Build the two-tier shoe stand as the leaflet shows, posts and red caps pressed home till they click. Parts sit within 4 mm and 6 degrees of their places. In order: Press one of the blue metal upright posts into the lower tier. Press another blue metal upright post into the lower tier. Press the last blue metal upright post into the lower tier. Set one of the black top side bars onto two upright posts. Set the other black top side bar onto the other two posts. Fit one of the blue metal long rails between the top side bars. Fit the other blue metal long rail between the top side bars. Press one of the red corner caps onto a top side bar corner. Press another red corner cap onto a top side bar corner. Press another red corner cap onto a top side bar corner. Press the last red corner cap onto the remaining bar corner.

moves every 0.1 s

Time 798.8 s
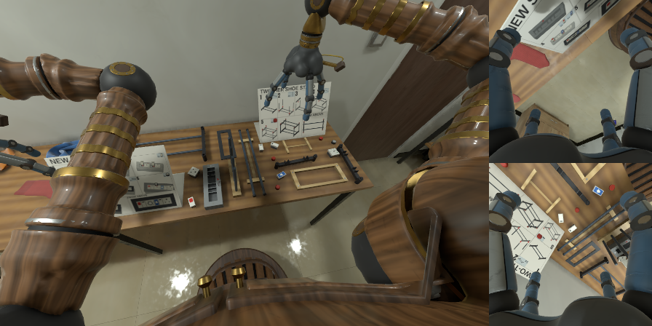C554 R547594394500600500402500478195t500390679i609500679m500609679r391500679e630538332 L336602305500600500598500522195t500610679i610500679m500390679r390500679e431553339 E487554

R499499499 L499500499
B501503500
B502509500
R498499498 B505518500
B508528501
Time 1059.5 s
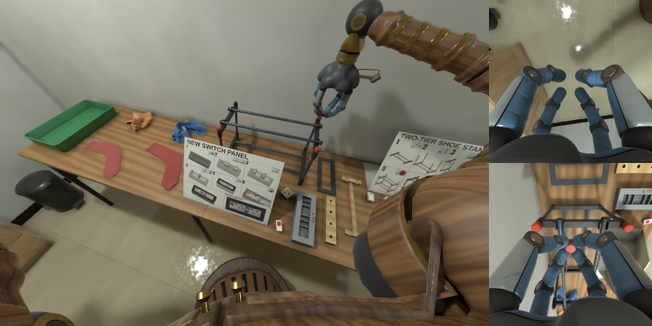C552 R576598393500600499411500454016t500482678i519499678m500518679r482500678e645545317 L244598279500600500597500522030t500525679i525500679m500475679r475500679e346545289 E487551

R456499523e469497539
R456498523e467499538
R455498523e465498536
R455499522e463497534
R456499522e461499533
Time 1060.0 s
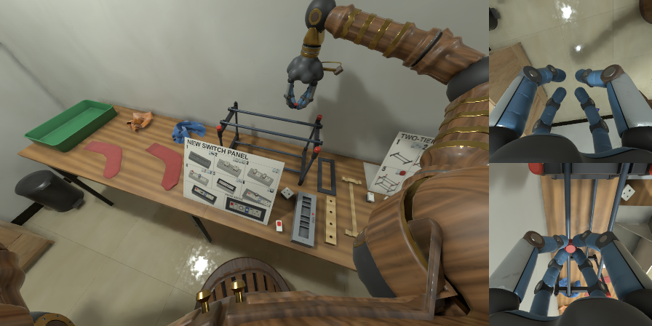C552 R551598407501600499411500454016t500482678i519499678m500518679r482500678e627543337 L244598279500600500597500522030t500525679i525500679m500475679r475500679e346545289 E487551

R456498523e459501532
R456498523e457500530
R456499523e456499527
R456499523e454500525
R456499523e451501524
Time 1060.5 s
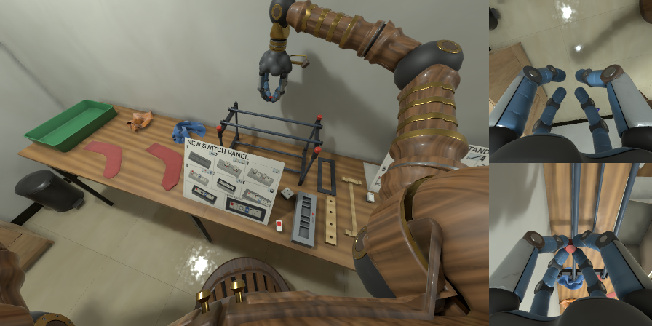C552 R526598420500600499411500454016t500482678i519499678m500518679r482500678e604542352 L244598279500600500597500522030t500525679i525500679m500475679r475500679e346545289 E487551

R457500523r519499489e450503522
R457501523e449504519
R457502524e445504517
R457505524e442506515
R459508524e442508512
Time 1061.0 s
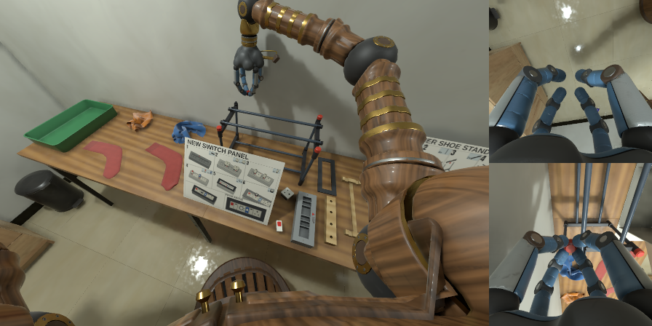C552 R501599434500600498411500454016t500482678i519499678m500518679r482500678e575544362 L244598279500600500597500522030t500525679i525500679m500475679r475500679e346545289 E487551

R466512522e448509508
R475516517
R486518511
R495517507
R500513503
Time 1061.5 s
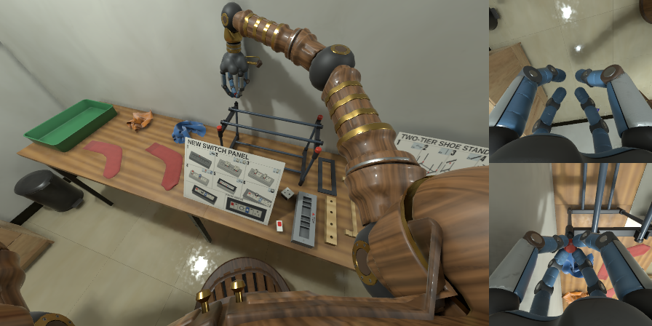C552 R488608443500600499411500454016t500482678i519499678m500518679r482500678e558549365 L244598279500600500597500522030t500525679i525500679m500475679r475500679e347545289 E487551

R502509500
hold
hold
hold
R501500499500500501500
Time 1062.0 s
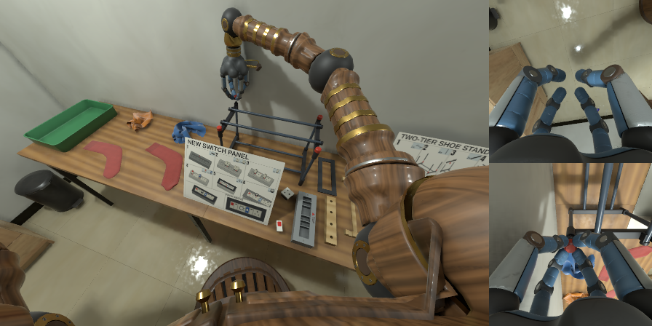C552 R488610443500600500411500454016t500482678i519499678m500518679r482500678e558550365 L244598279500600500597500522030t500525679i525500679m500475679r475500679e347545289 E487551

R501502498
R501503498
R501503499
R501504499
R501505498
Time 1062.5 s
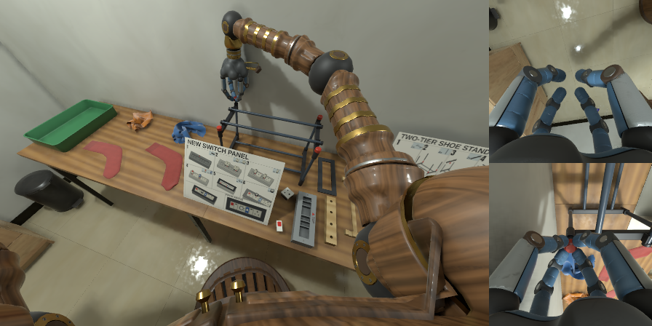C552 R487612443500600500411500454016t500482678i519499678m500518679r482500678e558552365 L244598279500600500597500522030t500525679i525500679m500475679r475500679e347545289 E487551

R502505498
R502504499
R502504499
R501504499
R501505499
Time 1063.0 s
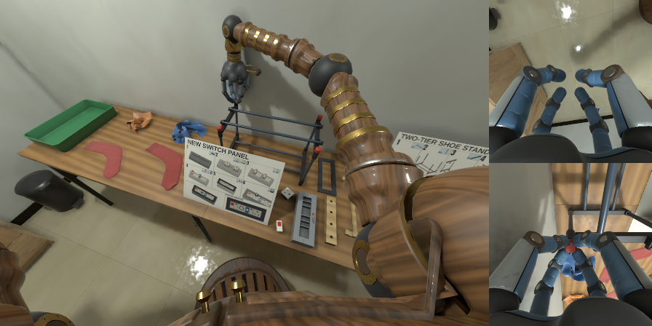C552 R488615443500600500411500454016t500482678i519499678m500518679r482500678e559553365 L244598279500600500597500522030t500525679i525500679m500475679r475500679e347545289 E487551

R501505498
R502504498
R502504499
R501507499
R501508499
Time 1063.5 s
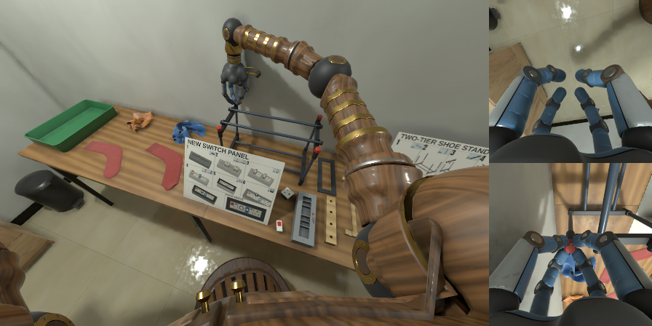C552 R487617443500600500411500454016t500482678i518499678m500518678r482499678e559555366 L244598279500600500597500522030t500525679i525500679m500475679r475500679e346545289 E487551

R501499499
hold
hold
hold
Rt501516491i481500489
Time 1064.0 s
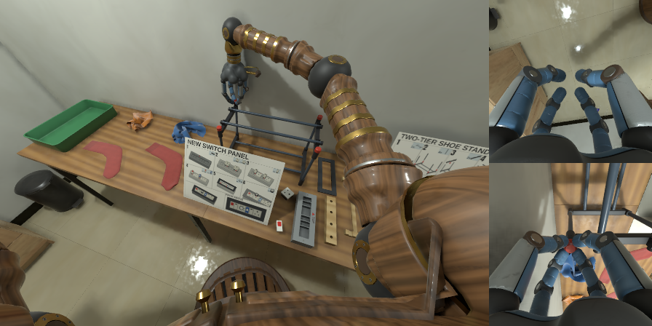C552 R487616443500600500411500454016t500482678i519499678m500518678r482499678e559554366 L244598279500600500597500522030t500525679i525500679m500475679r475500679e347545289 E487551

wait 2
R501498499
R501497499
R502496499
R502495499
hold
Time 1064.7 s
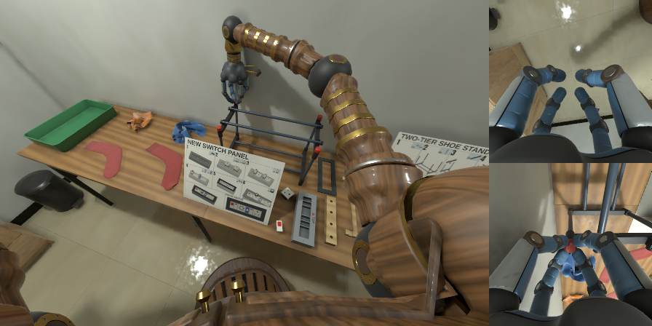C552 R488615443500600500411500454016t500482678i519499678m500518679r482499678e559554365 L244598279500600500597500522030t500525679i525500679m500475679r475500679e347545289 E487551

hold
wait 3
R502499498
hold
hold
R501501499
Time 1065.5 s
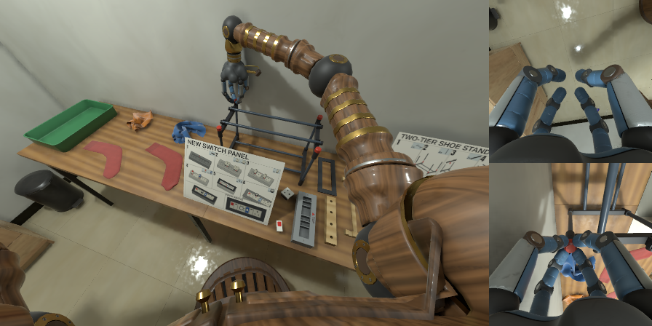C552 R488615443500600500411500454016t500482678i519500678m500518679r482499678e559554365 L244598279500600500597500522030t500525679i525500679m500475679r475500679e347545289 E487551

R501503499t500512493i485500492m501484491r514500492
Rt500504498i495500498m500494498r505500498
Rt500499500i501500500m500501500r499500500
Rt500499500i501500500r499500500
Rt500498499i502500499m500502499r499500499
Rt500498499i502500499m500502499r498500499
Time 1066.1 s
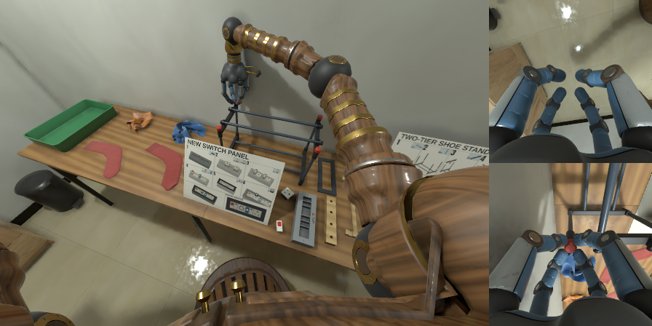C552 R488616443500600500411500454022t500479678i521499678m500520679r480500679e559555366 L244598279500600500597500522030t500525679i525500679m500475679r475500679e347545289 E487551

Rt500496500i504500500m500505500r495500500
Ri504500500r495500500
Ri502500501
hold
R502498498t500497500i503500501m500503500r497500501
R502491498t500491500i508501500m500509500r492500501
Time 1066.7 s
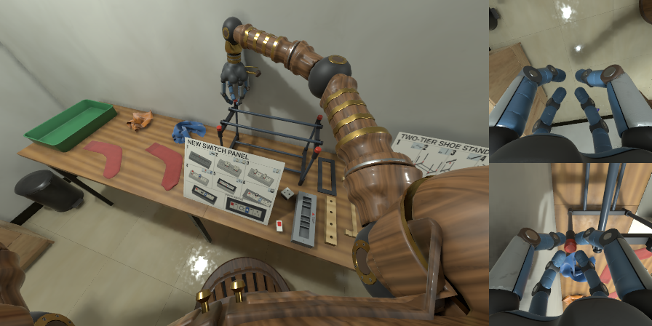C552 R488616443500600500411500454031t500475679i525499679m500525679r475500678e559554365 L244598279500600500597500522030t500525679i525500679m500475679r475500679e347545289 E487551

R500482498t500486500i514501500m500514500r486500500
R495474493i512500500m500512500
R488470486i508500500e489484497
R481470478t500498500
R474472471
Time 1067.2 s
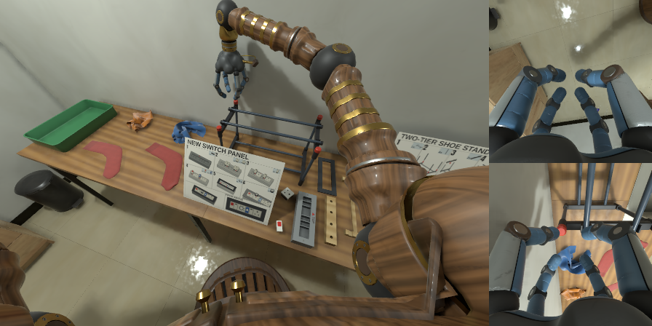C552 R482603437500600500411500454058t500461679i539500679m500539679r461500678e557547364 L244598279500600500597500522030t500525679i525500679m500475679r475500679e346545289 E487551

R470477468
R469481467e483492498
R469484467e481491498
R469484467e480490497
R473487470
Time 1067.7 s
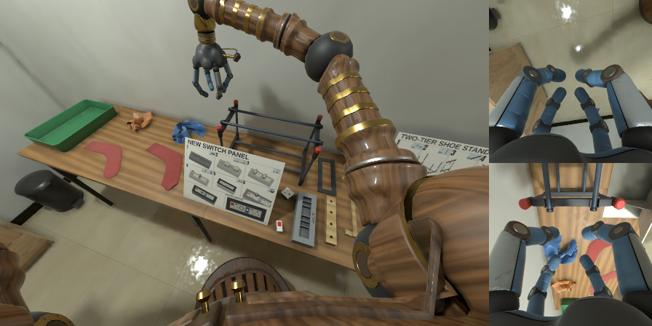C552 R464592420500600500411500454059t500461679i540500679m500539679r461500679e552541363 L244598279500600500597500522030t500525679i525500679m500475679r475500679e347545289 E487551

R477489474
R484492482
R490494488
R496497493
hold
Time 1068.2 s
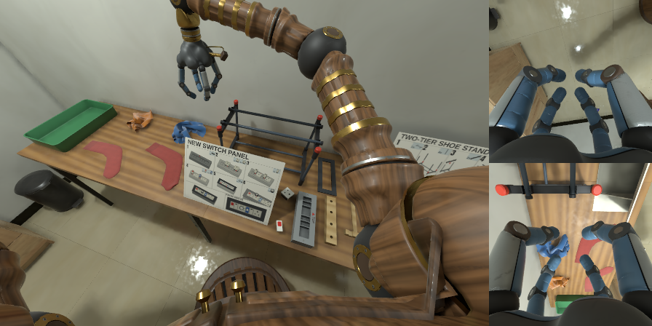C552 R456589411500600500411500454059t500461679i540500679m500539679r461500679e547539363 L244598279500600500597500522030t500525679i525500679m500475679r475500679e347545289 E487551

hold
hold
hold
hold
hold
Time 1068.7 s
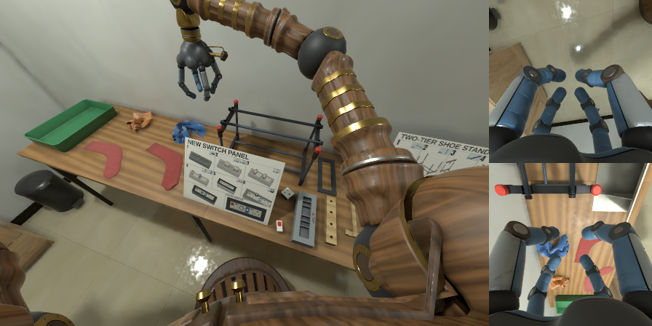C552 R456589411500600500411500454059t500461679i540500679m500539679r461500679e547539363 L244598279500600500597500522030t500525679i525500679m500475679r475500679e347545289 E487551

hold
hold
hold
hold
hold
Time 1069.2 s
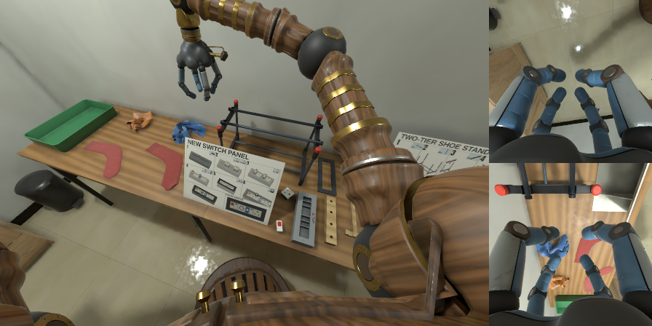C552 R456589411500600500411500454059t500461679i540500679m500539679r461500679e547539363 L244598279500600500597500522030t500525679i525500679m500475679r475500679e347545289 E487551

done
